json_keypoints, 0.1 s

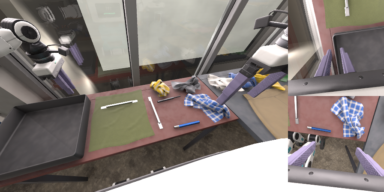R 277 -390 1023, 0 0 -100, 0 -100 0, 128. L 579 259 926, 3 0 -100, -100 0 -3, 27. Base. Head -14 49. Camera 146 -19 1275, 64 -16 -75, -25 -97 0
{"right": {"points": [276.8, -390.0, 1142.9, 276.9, -315.9, 1022.9, 276.9, -463.9, 1022.9]}, "left": {"points": [575.9, 259.6, 1046.0, 555.9, 259.0, 925.3, 603.0, 259.1, 926.7]}, "base": [0.0, 0.0, 0.000], "head": [-0.248, 0.851]}

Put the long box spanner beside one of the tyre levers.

{"right": {"points": [276.9, -390.0, 1143.5, 276.9, -316.0, 1023.5, 276.9, -464.0, 1023.5]}, "left": {"points": [590.0, 293.5, 1046.4, 570.3, 293.3, 925.7, 617.4, 293.4, 927.2]}}
